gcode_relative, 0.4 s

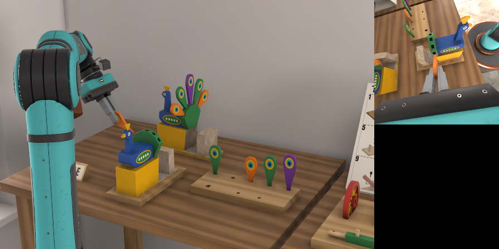R 629 141 183, -11 -58 -81, -98 19 0, 7. Base. Camera -848 -605 745, 89 32 -34, 34 -94 -1

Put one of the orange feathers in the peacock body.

G91 G1 X0.2 Y-2.7 Z-0.7 A0.0 B0.0 C0.0 S0.3
